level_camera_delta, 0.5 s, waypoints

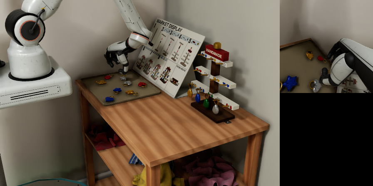R -127 653 1704, -7 96 27, -69 -24 68, 24, tips 24 35 155, 24 99 157, 9 62 105, -14 57 93, -30 55 85. Camera 726, -1 42 91, 100 1 0

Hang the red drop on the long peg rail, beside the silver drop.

R448523554489454481499t500499500i500500500m500500500r500500500l500500500
